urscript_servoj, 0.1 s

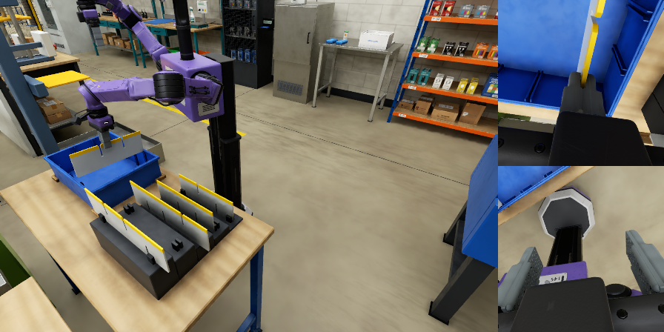R joints 160 39 64 90 20 -146 108, 379 -193 545, 0 0 -100, 0 -100 0, 94. L joints 118 39 64 104 -47 -93 -75, 502 149 224, 7 2 -100, -32 95 0, 3. Torso joints 770. Base. Camera 547 1238 763, -46 -68 -57, -83 56 -1
servoj([2.7843, 0.6844, 1.1159, 1.5774, 0.3557, -2.5494, 1.8772]) # right
rq_move(0) # right
servoj([2.0635, 0.6887, 1.1239, 1.8215, -0.8245, -1.6186, -1.3039]) # left
rq_move(246) # left
set_torso([0.770])
set_base([0.000, 0.000, 0.0000])

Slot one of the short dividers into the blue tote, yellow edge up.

servoj([2.7847, 0.6852, 1.1158, 1.5782, 0.3557, -2.5495, 1.8774]) # right
servoj([2.0457, 0.6947, 1.1154, 1.8319, -0.8579, -1.5895, -1.3094]) # left
rq_move(255) # left
set_base([0.000, 0.000, 0.0001])
